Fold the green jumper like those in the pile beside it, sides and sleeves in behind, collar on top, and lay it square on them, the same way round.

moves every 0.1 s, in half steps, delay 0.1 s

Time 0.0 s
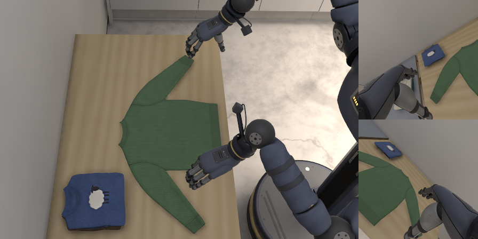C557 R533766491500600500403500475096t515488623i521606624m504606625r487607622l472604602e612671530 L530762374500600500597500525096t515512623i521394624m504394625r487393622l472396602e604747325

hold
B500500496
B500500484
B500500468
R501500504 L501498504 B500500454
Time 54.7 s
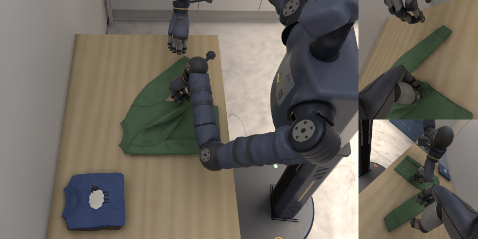C557 R514798527500600500493500400040t515519624i521575626m504574625r487575621l472576610e588746569 L519820480525595480576468443000t515463625i517447626m503451626r488453622l472451609e537781397

hold
hold
hold
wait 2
L501496494503502501500
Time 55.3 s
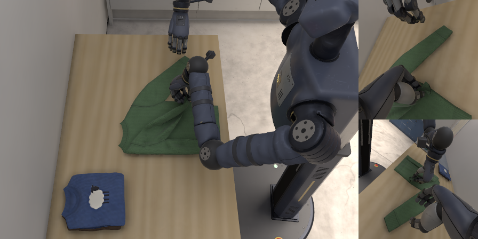C557 R514798527500600500493500400040t515519624i521575626m504574625r487575621l472576610e588747569 L519820480524595480576468443000t515463625i517447626m503451626r488453622l472451609e537781397

L502492489504506502500e487492477
L504490481507508503500e479486464
L507488474508510504500e483494456
L511488469511514505500
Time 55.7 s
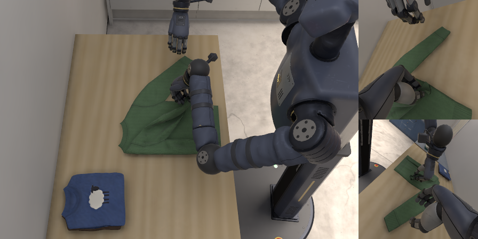C557 R514798527500600500493500400040t515519624i521575626m504574625r487575621l472576610e588747569 L520818477521596483573473438000t515463625i517447626m503451626r488453622l472451609e534780390

L513486465511516505500
L516488463511516505500
L518492462512516507500
L516496463512516507500
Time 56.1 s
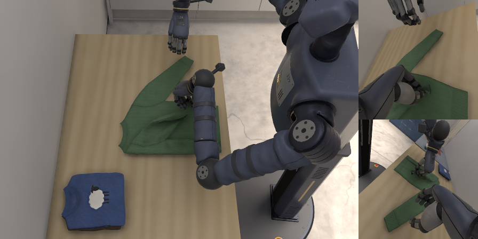C557 R514798527500600500493500400040t515519624i521575626m504574625r487575621l472576610e588747569 L523815469514598489566482427000t515463625i517447626m503451626r488453622l472451609e535782378

L515498464511516505500e517512446
L514500467508518504500e519510449
L515500468508518504500
L516502470508518504500
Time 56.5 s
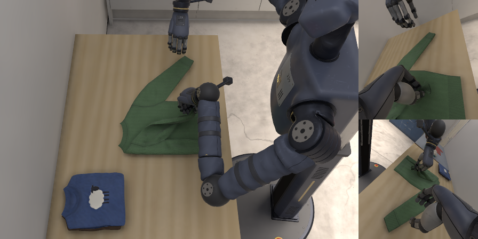C557 R514798527500600500493500400040t515519624i521575626m504574625r487575621l472576610e588746569 L526815462509599495556490418000t515463625i517447626m503451626r488453622l472451609e538783366

L517504467508518504500
L517502467508518504500
L517502467506520506500
L518504469506520506500
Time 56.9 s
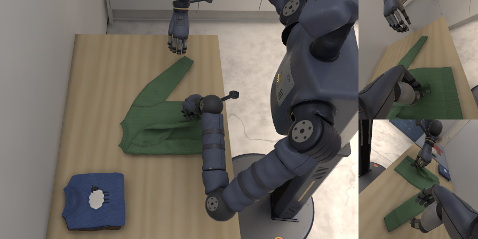C557 R514798527500600500493500400040t515519624i521575626m504574625r487575621l472576610e588746569 L530816455504600499544497410000t515463625i517447626m503451626r488453622l472451609e541782355

L517504472508518504500
L516504473508518504500
L516506473508518504500
L516508470507518503500
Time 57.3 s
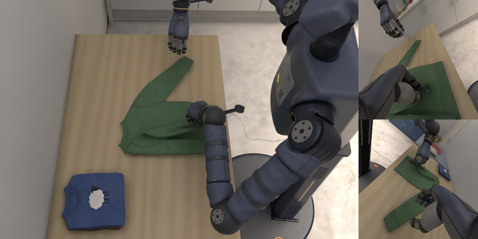C557 R514798527500600500493500400040t515519624i521575626m504574625r487575621l472576610e588746569 L533817449501600504531504405000t516462625i517447626m503451626r488453622l472451609e545780345

L517510467504520502500
L517516467504520502500
L518520469504520502500
L516522473503518501500
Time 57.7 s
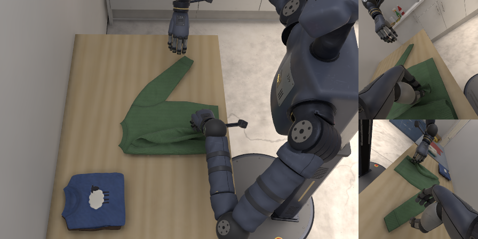C557 R514798527500600500493500400040t515519624i521575626m504574625r487575621l472576610e588746569 L537820442499600508516508402000t516462625i517446626m503451626r488453622l472451609e548776335

L512520478503516501500
L507516486502512499500
L504512492500508500500
L502506496
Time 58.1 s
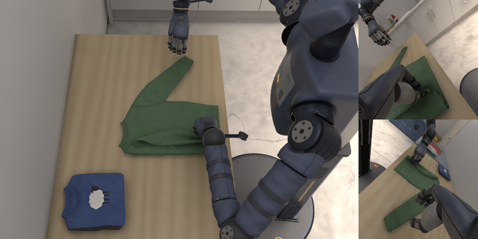C557 R514798527500600500493500400040t515519624i521575626m504574625r487575621l472576610e588746569 L539824439500600509507509401000t516462625i517446626m503451626r488453622l472451609e548774332

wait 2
L500500500
hold
Rt500496500i500504500m500504500r500504500l501504500 Lt502472488
R501502502500496500500t500488500i500512500m500512500r500513500l501513499 Lt501482492i504509496m501501497r499493501l499494501
R501504502500494500500t500488500m500512500 Lt499503498i503494499m500483501r499480502l498483502
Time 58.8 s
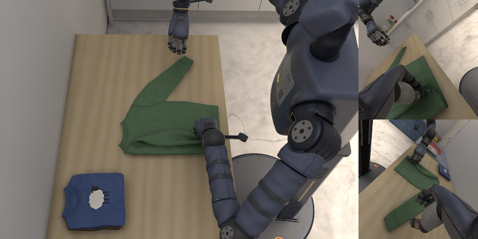C557 R514798527500600500494500400044t515517624i521577626m504576625r487577621l472579610e588747569 L539824439500600509506509401000t516462625i517446626m503451626r488453622l472450609e549773332

R503508501500490500500 Lt498519500i503483499m500474501r499472501l500477501
R504510502500486500500l500502500 L500498500t498522500i501480499m500480500r500482499l502478499
R502510503500484500500 Lt499519500i501482499m500488498r501493498l502487498
R503512505500482500500 L500498500t500507500i501492500r501496499
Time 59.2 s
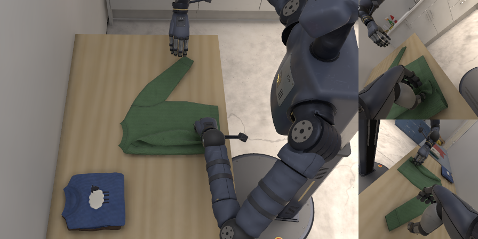C557 R515800527500600500502500400065t515507624i521586626m504587625r487587621l473590609e586748568 L539824439500600509506509401035t515478624i521429625m504427627r487428622l472426610e548773332

R505514504500482500500 L500498500i500498500
R505514504500482500500 Li500501500r500497500l500499500
R503512505500480500500 L502498499t500499500i500501500
R503512505500480500500 L502496499
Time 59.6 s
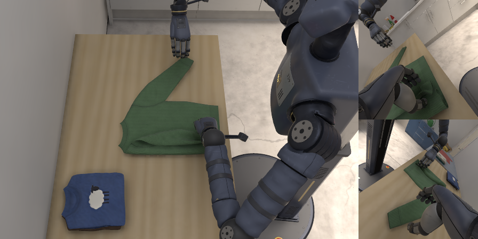C557 R516803528500600500516500401065t515507624i521586626m504587625r487587621l473589609e584750567 L539823439500600509506509401043t515482625i521424625m504425625r487424622l472422609e548773332

R502512503500482500500
R504512502500482500500 L500498500
R504512502500482500500 L500494500
R502512503500482500500 L501486502498500501500
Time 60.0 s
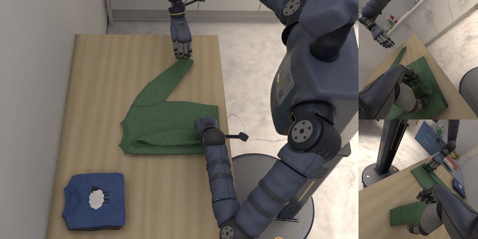C557 R516806529500600500530500405065t515507624i521586626m504587625r487587621l473589609e581752566 L539823439500600509506509401042t515482624i521425625m504425625r487424622l472422609e548773332

R502512503502480499500 L501478502
R503512505502480499500 L502472506496500501500
R504512502500482500500 L503468512493500500500
R504512502500482500500 L506468520493502500500
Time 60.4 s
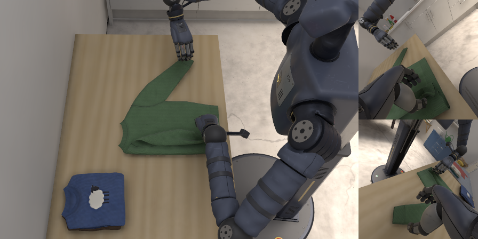C557 R517808530500600500544500410065t515507624i521586626m504587625r487587621l473589609e578754564 L539818440499600506506506400042t515482624i521425625m504425625r487424622l472422609e545773334

R502512503500482500500 L505478530494502499500
R501512502500482500500 L505488537497502499500
R501512502500482500500 L505492540497502499500
R501512502500482500500 L505494540
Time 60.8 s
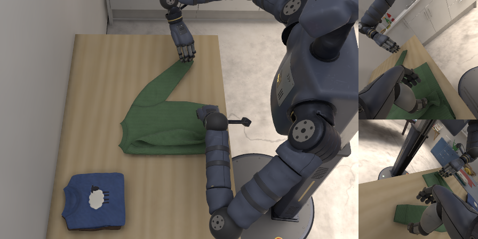C557 R517811531500600500556500417065t515507624i521586626m504587625r487587621l473589609e576756562 L541813446500600503505503400042t515482624i521425625m504425625r487424622l472422609e540775343

R503512501500482500500 L503496541
R503516501500482500500 L503496541498502501500
R502524503500482500500 L503496541
R502532503500484500500 L503498541e483504543
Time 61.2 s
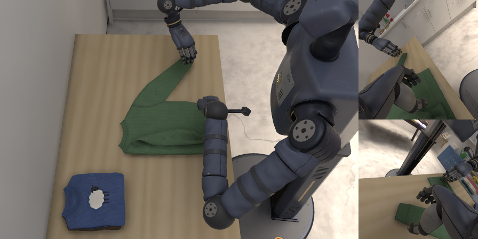C557 R518815531500600500567500426065t515507624i521586626m504587625r487587621l473589609e573757560 L541812455500600501504501400042t515482624i521425625m504425625r487424622l472422609e537777353

R504536502500486500500 L505498540
R504536502500486500500 L504498538500502500500
R503532501500486500500 L503498537
R500528500500486500500 L504500531
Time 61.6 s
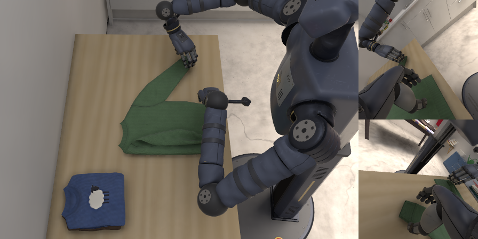C557 R518822532500600499575499434065t515507624i521586626m504587625r487587621l473589609e571760558 L542812464500600501503501400042t515482624i521425625m504425625r487424622l472422609e534778362

R500522500500490500500 L503500522500500500500
R500514500501494502500 L501500516
R502508499
hold
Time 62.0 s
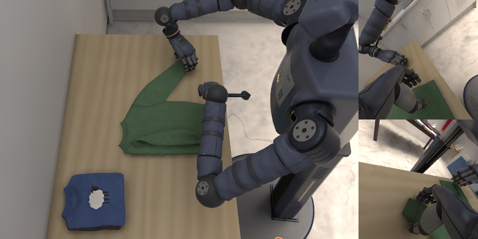C557 R518827532500600500579500439065t515507624i521586626m504587625r487587621l473589609e570762557 L542812469500600501503501400042t515482624i521425625m504425625r487424622l472422609e533778366

hold
hold
hold
R500502500
hold
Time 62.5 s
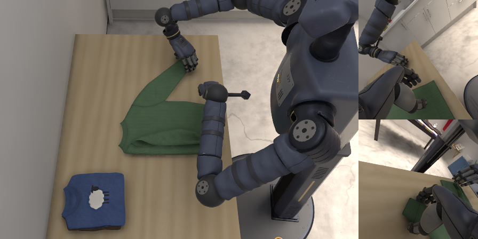C557 R518827532500600500579500439065t515507624i521586626m504587625r487587621l473589609e571762557 L542812469500600501503501400042t515482624i521425625m504425625r487424622l472422609e533778366

R500502500
hold
R500502500
R500502500
R500502500
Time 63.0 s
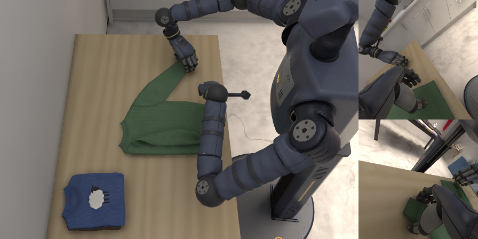C557 R518828532500600500579500439065t515507624i521586626m504587625r487587621l473589609e570762557 L542812469500600501503501400042t515482624i521425625m504425625r487424622l472422609e533778366

R500502500
R500504500
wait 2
Rt500506500i500496500m500495500r500495500l500495500
hold
Rt500506500r500495500l500496500
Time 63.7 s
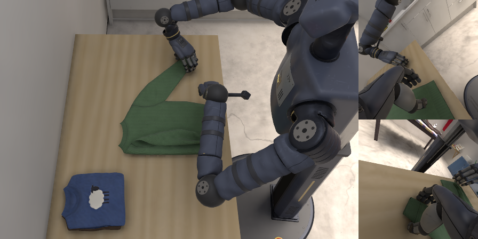C557 R518828532500600499579500439062t515509624i521586626m504585625r487585621l473586609e570762557 L542812469500600501503501400042t515482624i521425625m504425625r487424622l472422609e533778366

Rt500505500i500496500m500495500r500495500l500496500
Rt500505500i500496500m500495500r500495500l500495500
Ri500496500m500495500r500495500
Rt500504500i500496500m500495500r500495500l500496500
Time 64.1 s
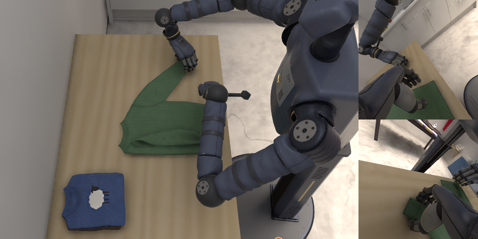C557 R518828532500600500579500439053t515514624i521584626m504579625r487579621l473580609e570762557 L542812469500600501503501400042t515482624i521425625m504425625r487424622l472422609e533778366

Rt500504500i500495500m500495500r500495500l500495500
Rt500504500m500495500r500495500
Rt500504500i500495500m500495500r500495500l500496500
Rt500504500i500495500m500495500r500495500l500495500
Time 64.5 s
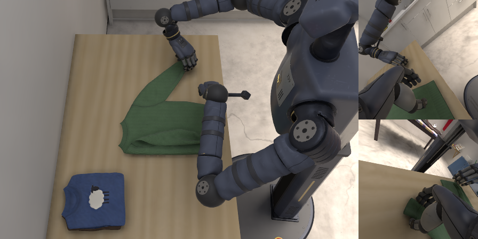C557 R518828531500600500579500439046t515517624i521582626m504573625r487573621l473575609e570762557 L542812469500600501503501400042t515482624i521425625m504425625r487424622l472422609e533778366

Rt500504500i500495500m500495500r500495500
Rt500504500i500495500m500495500r500495500l500495500
Rt500505500i500495500m500495500r500495500l500495500
Rt500505500i500495500m500495500r500495500l500495500
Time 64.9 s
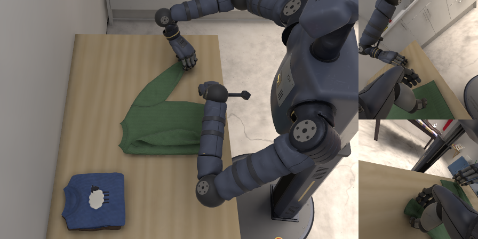C557 R518828531500600500579500439038t515520624i521579626m504567625r487567622l473570609e570762557 L542812469500600501503501400042t515482624i521425625m504425625r487424622l472422609e533778366

Rt500505500i500494500m500495500r500495500l500495500
Rt500505500i500494500m500495500r500495500l500495500
Rt500506500i500494500m500495500r500495500l500495500
Rt500506500i500493500m500495500r500495500l500495500
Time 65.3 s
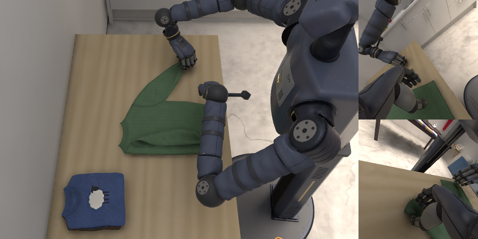C557 R518828531500600500579500439029t515524625i521575626m504561625r487561622l472563609e570762557 L542812469500600501503501400042t515482624i521425625m504425625r487424622l472422609e533778366

Rt500506500i500492500m500495500r500495500l500495500
R501504502t500506500i500492499m500495500r500495500l500495500
Rt500506500i500491499m500495500r500495500l500495500
Rt500506500i500492499m500495500r500494500l500495500
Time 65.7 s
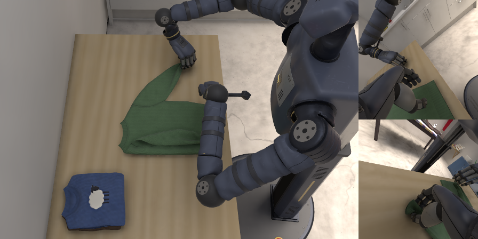C557 R518827531500600500579500439016t515531625i521568626m504555625r487555622l472557609e570762557 L542812469500600501503501400042t515482624i521425625m504425625r487424622l472422609e533778366

R500504500t500507500i500495500m500495500r500494500l500494500
Rt500507499i500495500m500495500r500495500l500494500
Rt500509499i500495500m500495500
R502504499t500509499i500495500
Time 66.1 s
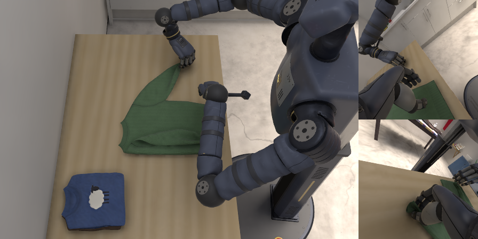C557 R518827532499600500579501439006t515534625i521561626m504550626r487548622l472550610e570762557 L542812469500600501503501400042t515482624i521425625m504425625r487424622l472422609e533778366

Rt500509499i500495500
Rt500505499i500494500m500498499
R500504500t500505498i500494499
Ri499493499
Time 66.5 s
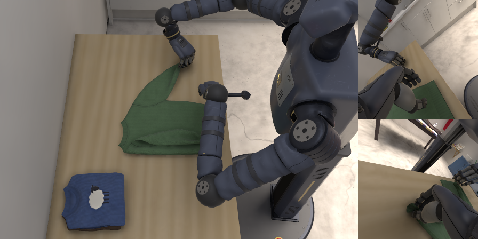C557 R518827532499600500579500439003t515535626i522555626m504550627r487548622l472549609e570762557 L542812469500600501503501400042t515482624i521425625m504425625r487424622l472422609e533778366

Ri499493499
hold
Rt501509498i500497499m500497499
Rt501516495i500494497m501495497
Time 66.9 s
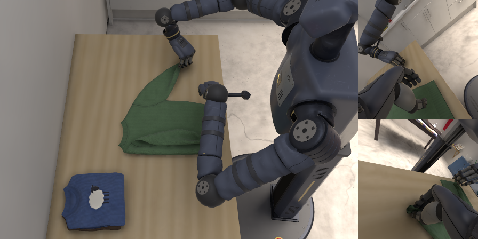C557 R518827532500600500579500439002t515534626i521552626m504549626r487548622l472549609e570762557 L542812469500600501503501400042t515482624i521425625m504425625r487424622l472422609e533778366

Rt502523492i499491496m501493496
Rt502524491i499490495
Ri499490496
hold
Rt502523492
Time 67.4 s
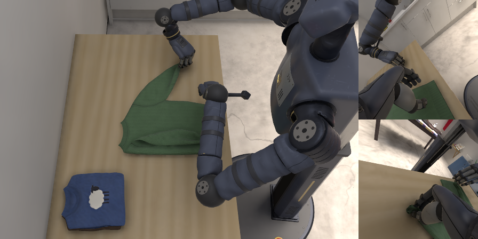C557 R518827532499600500579500439000t515536625i522552626m504550626r487548622l472549609e570762557 L542812469500600501503501400042t515482624i521425625m504425625r487424622l472422609e533778366

Ri498490496
R502504499
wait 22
R499496498t503529488i498486494m501490495
R498486497501502497500t504530487i498485494
R496472493501504497500t504530487
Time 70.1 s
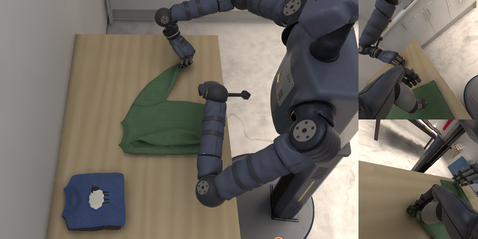C557 R518826531500600500579500439000t514536625i519552626m505550626r487548622l472549609e570762557 L542812469500600501503501400042t515482624i521425625m504425625r487424622l472422609e533779366

R495464489500506500500
R494456487500506500500
R493452483500506500500
R493450478500512500500t504531487
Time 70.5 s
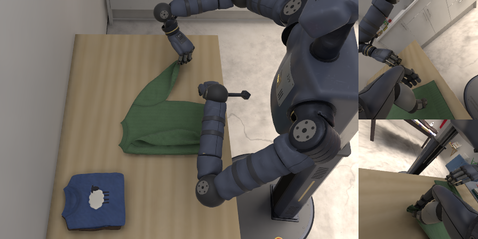C557 R517817528500600500576500435000t514536625i518552626m506550626r487547622l472549609e570759558 L542812469500600501503501400042t515482624i521425625m504425625r487424622l472422609e533778366

R493452476500516500500
R495454474499516498500
R496454472500514500500
R496456469500514500500i501485493
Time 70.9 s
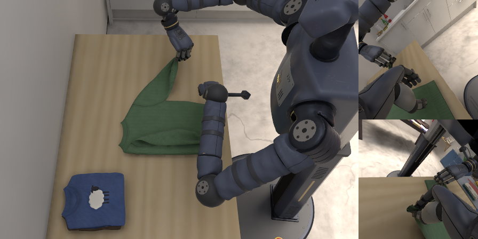C557 R516807523500600500568500427000t514536625i518552626m506550627r487547622l472549609e570757559 L542812469500600501503501400042t515482624i521425625m504425625r487424622l472422609e533778366

R495458467500512500500
R496458464500512500500
R496460464500512500500
R496460464499512498500
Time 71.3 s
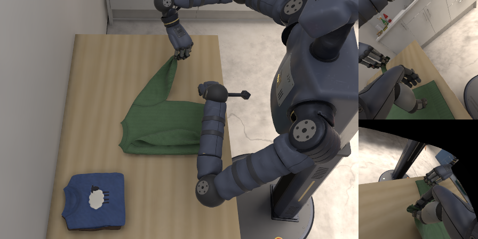C557 R515797515500600501561500421000t514537625i519553626m506551627r487547622l472549609e569756559 L542812469500600501503501400042t515482624i521425625m504425625r487424622l472422609e533778366

R495460463500514500500
R495462460500516500500
R497466459500518500500e493490500
R499468458500518500500
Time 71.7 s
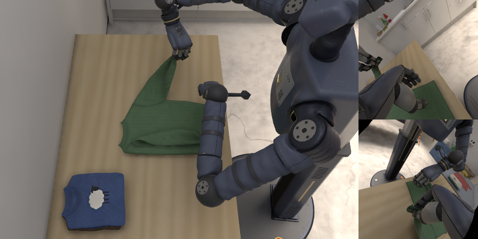C557 R514789507501600501551500414000t514537625i519553626m506551627r487547622l472549609e566755558 L542812469500600501503501400042t515482624i521425625m504425625r487424622l472422609e533778366

R497468456500520500500
R496468454498520501500
R498470453498518501500
R498474453500518500500
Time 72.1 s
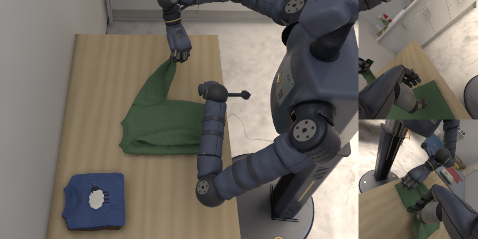C557 R513782497500600500538500408000t514537625i519553626m506551627r487547622l472549609e564754557 L542812469500600501503501400042t515482624i521425625m504425625r487424622l472422609e533778366

R498474453500518500500
R500474452500518500500
R500476452500518500500
R497480456498516501500
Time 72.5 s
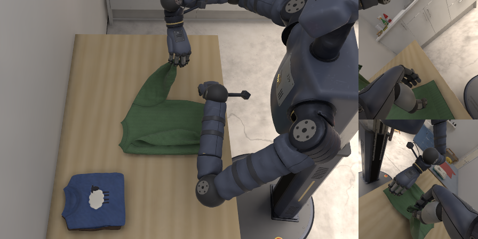C557 R513777486501600501525501403000t514537625i519553626m506551627r487547622l472549609e561754555 L542812469500600501503501400042t515482624i521425625m504425625r487424622l472422609e533778366

R499484462498514501500
R500488471500510500500
R500492478500506500500
hold
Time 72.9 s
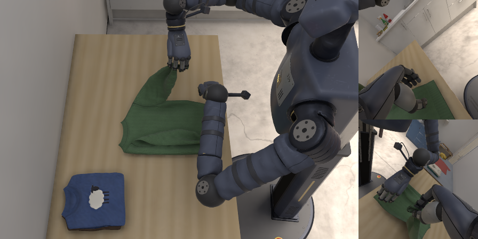C557 R513774480501600500518500402000t514537625i519553626m506551627r487547622l472549609e558755553 L542812469500600501503501400042t515482624i521425625m504425625r487424622l472422609e533778366

R501500497500502500500
hold
R501500502
hold
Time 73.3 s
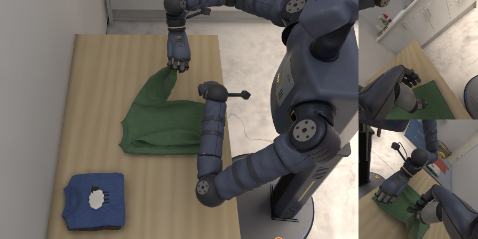C557 R513774479501600500517500401000t514537625i519553626m506551627r487547622l472549609e558755553 L542812469500600501503501400042t515482624i521425625m504425625r487424622l472422609e533778366

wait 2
R501496497 L499502503
R498494494500502500500 L500504507497500499500
R498490489500506500500 L500506512
R500486486500506500500 L500508514496500501500
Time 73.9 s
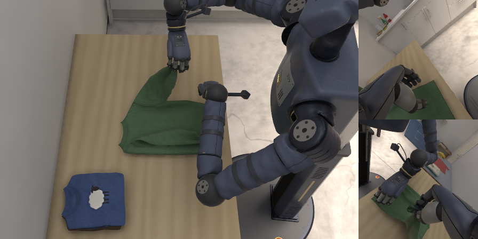C557 R513773478501600500515500401000t514537625i519553626m506551627r487547622l472549609e557754552 L542813470500600500503500400042t515482624i521425625m504425625r487424622l472422609e533778368

R500484481498508501500 L499512517496500501500
R498484479498508501500 L499514517496500501500
R499484477500508500500 L501514516496500501500
R498486475500510500500 L501514516494500499500
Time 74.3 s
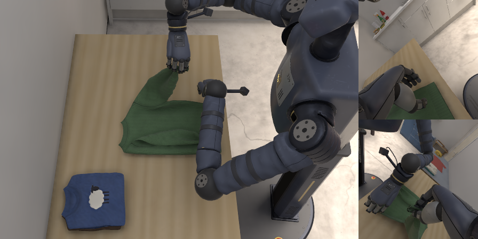C557 R512770474500600500510500400000t514537625i519553626m506551627r487547622l472549609e555754551 L542815473500600496503496400042t515482624i521425625m504425625r487424622l472422609e533779373

R498488475500510500500 L500516514494500499500
R500488474500508500500 L499516513
R500490474498508501500 L499518510496500501500
R498492475498510501500 L501516509
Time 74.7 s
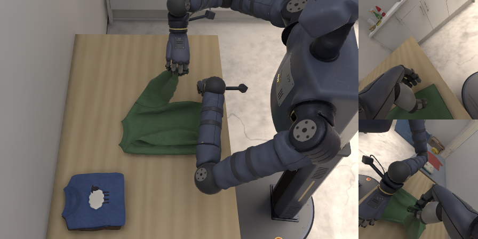C557 R512767469500600500503500400000t514537625i519553626m506551627r487547622l472549609e552753548 L542819476500600493503493400042t515482624i521425625m504425625r487424622l472422609e533780378

R499494477500508500500 L501514509496500501500
R500496481501506502500 L500512507
R499496484501506502500 L501510504
R500498488500504500500 L501508502
